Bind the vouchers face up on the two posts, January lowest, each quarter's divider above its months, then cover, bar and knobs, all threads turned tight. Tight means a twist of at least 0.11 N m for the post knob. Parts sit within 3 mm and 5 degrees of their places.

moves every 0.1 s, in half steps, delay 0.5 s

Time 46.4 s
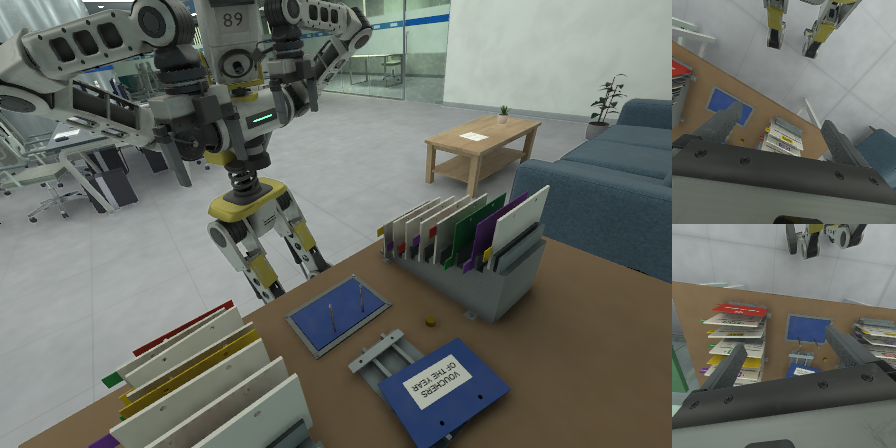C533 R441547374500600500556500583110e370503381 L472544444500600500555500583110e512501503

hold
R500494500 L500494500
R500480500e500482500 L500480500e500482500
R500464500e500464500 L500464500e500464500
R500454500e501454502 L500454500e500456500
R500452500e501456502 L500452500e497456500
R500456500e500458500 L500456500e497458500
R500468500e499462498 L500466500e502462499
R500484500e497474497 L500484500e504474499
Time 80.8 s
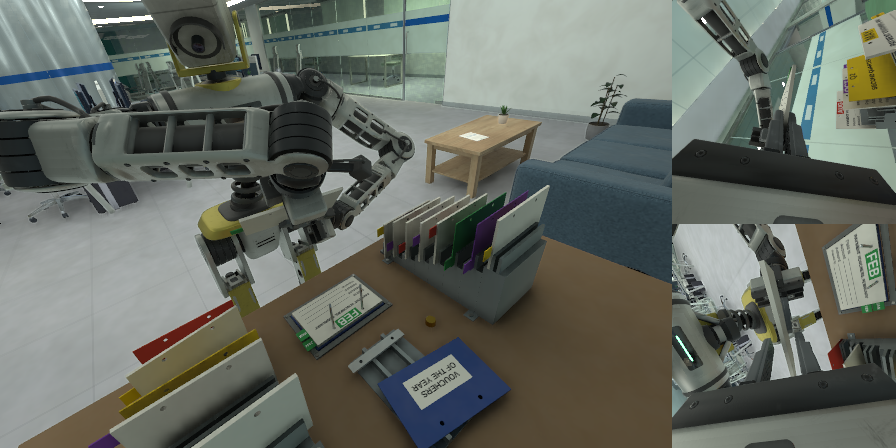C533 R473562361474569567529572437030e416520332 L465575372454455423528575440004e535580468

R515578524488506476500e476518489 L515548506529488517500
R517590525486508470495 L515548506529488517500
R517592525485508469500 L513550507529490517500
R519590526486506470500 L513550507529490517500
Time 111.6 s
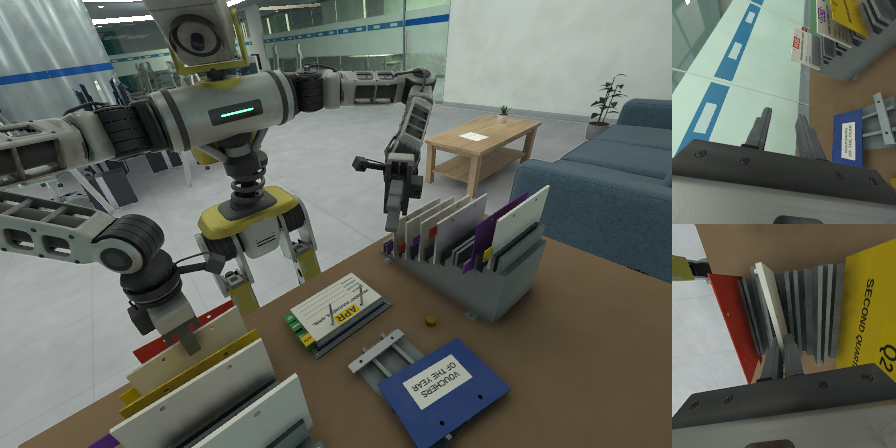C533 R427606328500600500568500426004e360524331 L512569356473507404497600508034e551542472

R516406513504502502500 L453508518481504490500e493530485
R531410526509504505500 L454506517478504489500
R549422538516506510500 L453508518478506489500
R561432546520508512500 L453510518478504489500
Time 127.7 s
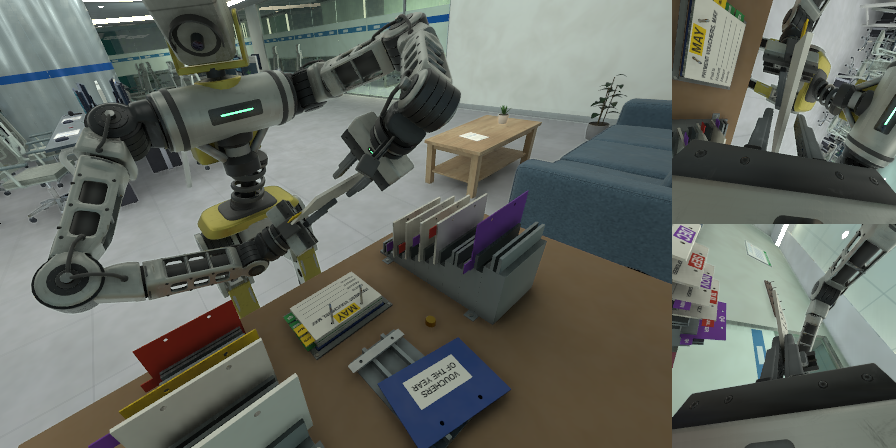C533 R490572387586454524448428546004e384575339 L496561377444569546448428546030e535510423

R488550492525510521500e475516520 L486544496485496497500
R488548489526510523500e475514517 L481562495479496496500
R490548488525510524500e477512516 L475578495473494496500
R490548488525512524500e480512516 L471590493468494495495
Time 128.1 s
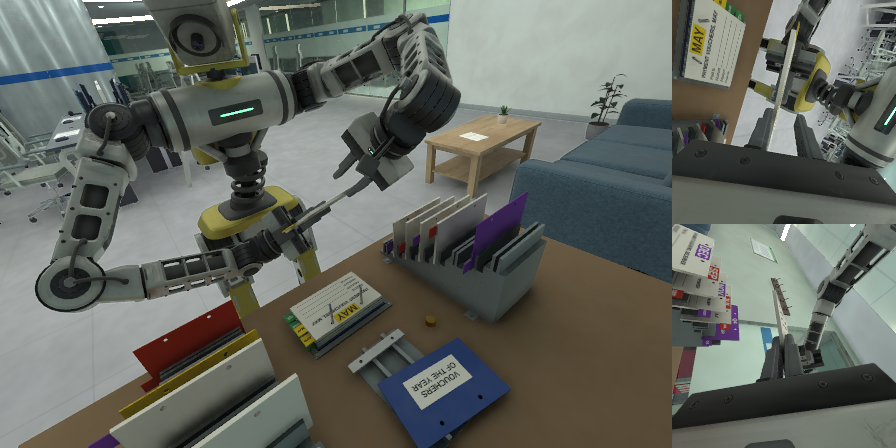C533 R485581390590460516457419540004e379580343 L496562377444570545448428547030e535510423

R490550488526512523500 L470592491465494495500
R490550488525510521500 L470590491468492495500
R493552485524508520500 L472580491471492496500
R497552484519508518500 L478566492475494497500
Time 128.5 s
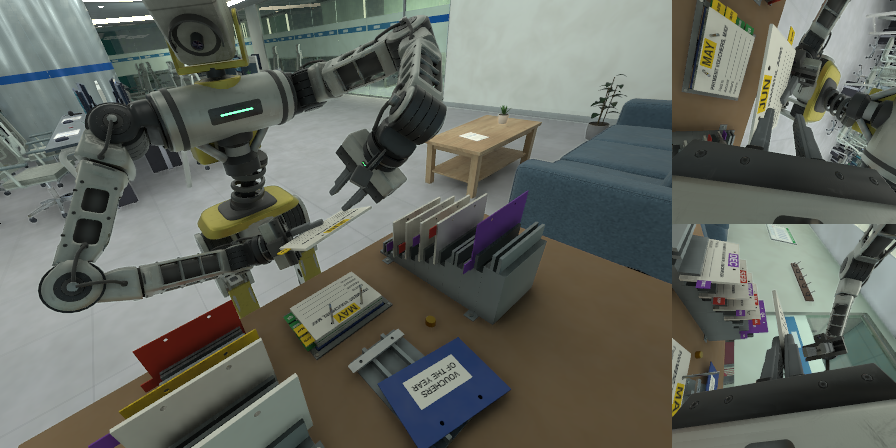C533 R482592388597474502474407525004e374583347 L492573376445576534445436554027e538513426

R501542486512506511500 L484548493482496497500e502510499
R504530489504502505500 L489532496487498497497e498504494
R502518493501500502500 L493514498
R502506499
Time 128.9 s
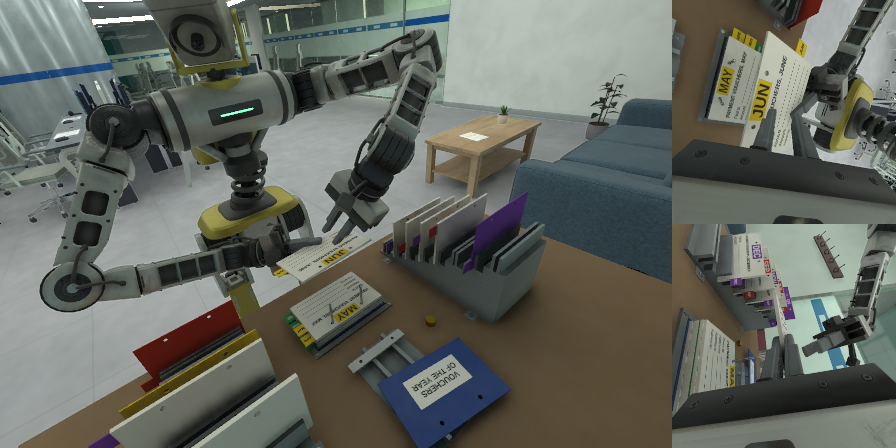C533 R480603385599492491492401508004e370585350 L485593375447584512440453565022e542519429

L500500500
hold
hold
hold
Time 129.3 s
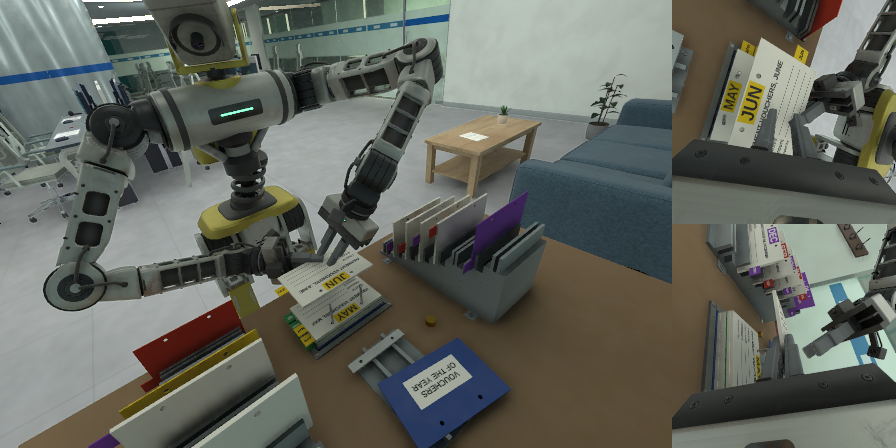C533 R480611383599500487500400500004e371585351 L482603374448585500438462569019e542521429

hold
R510500490e503508495
R519502479
R518506481
R511512486
R506518495
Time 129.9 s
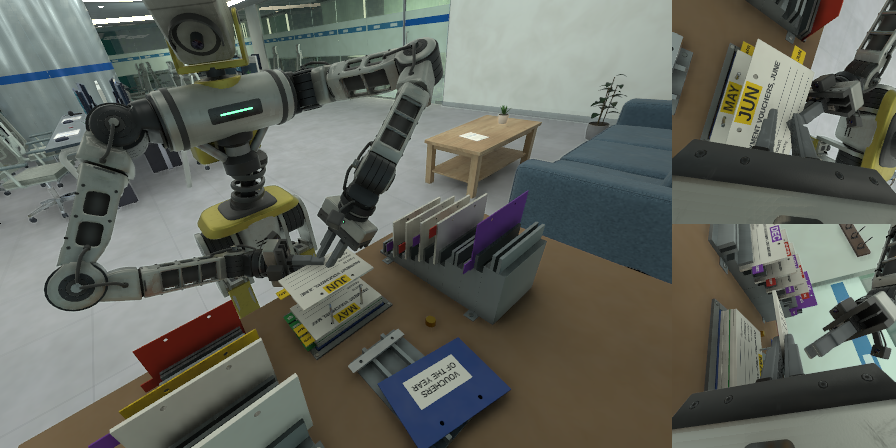C533 R480612383599500487500400500004e371586351 L482603374448585500438462569019e542521429

R502520499
R498520501
R500516500
R500510500
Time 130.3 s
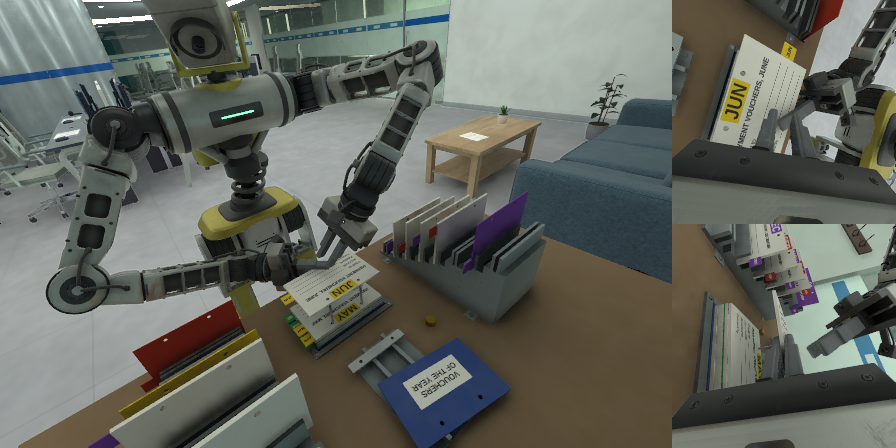C533 R484613379599500487500400500004e373587350 L482603373448585500438462569019e542522429

hold
hold
hold
R500500500500500500525 L504498499496500498500
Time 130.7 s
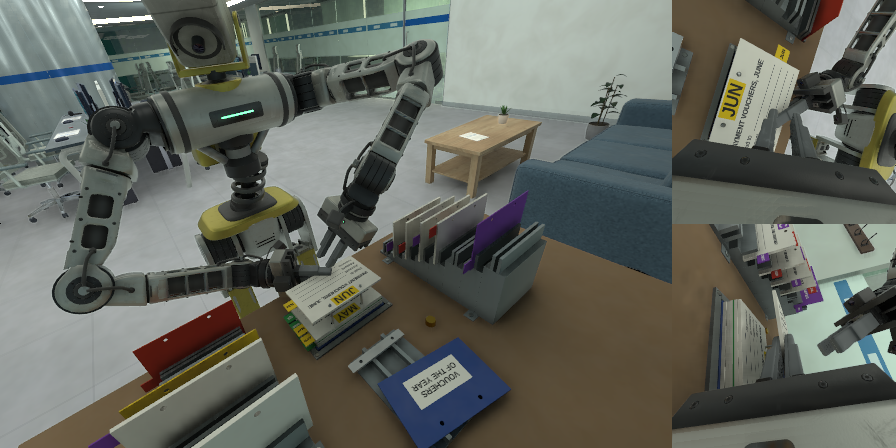C533 R484617379599500487500400500004e374588351 L482603374448585500438462569019e542522429

R500500500500500500540 L509496495493500498500
R500500500500500500532 L515492493489502496500
R498500501 L520486489485504494503
R492498512 L526484487481504492500
R482498525 L530482486477504490500
